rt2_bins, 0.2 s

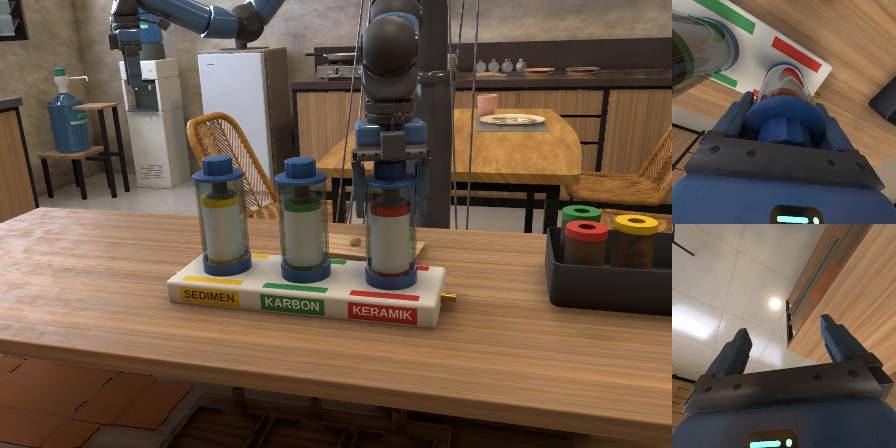R 621 -149 294, 0 0 -100, 0 100 0, 94. L 354 695 157, 0 0 -100, -93 36 0, 78. Base. Camera 732 1419 409, -35 -88 -32, -92 39 -4

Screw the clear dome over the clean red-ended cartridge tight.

0 128 128 128 128 128 128 0 128 128 128 128 128 45 69 128 128 128
